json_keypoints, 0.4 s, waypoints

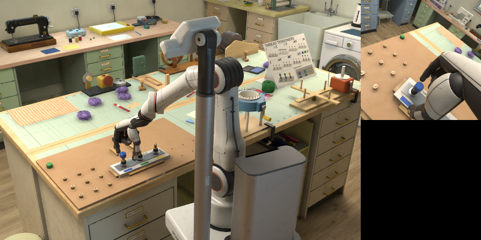R 528 218 107, -6 11 -99, 88 47 0, 47, tips 22 20 177, 21 114 178, 9 62 105, -14 57 94, -31 55 85. Base. Camera -973 645 1042, 81 -37 -45, -41 -91 0
{"arm": {"points": [535.0, 205.3, 226.5, 498.3, 202.6, 107.5, 556.9, 234.1, 107.4], "thumb": [21.5, 19.7, 176.5], "index": [21.2, 113.5, 178.1], "middle": [8.8, 61.6, 105.3], "ring": [-14.0, 57.3, 93.7], "little": [-30.6, 55.1, 84.9]}, "base": [0.0, 0.0, 0.000]}

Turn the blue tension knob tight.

{"arm": {"points": [525.3, 184.1, 226.6, 488.7, 181.4, 107.5, 547.3, 212.9, 107.4], "thumb": [21.2, 19.9, 176.6], "index": [21.4, 113.5, 178.2], "middle": [8.8, 61.6, 105.4], "ring": [-14.0, 57.4, 93.9], "little": [-30.3, 55.1, 84.9]}, "base": [-0.1, 0.0, 0.000]}
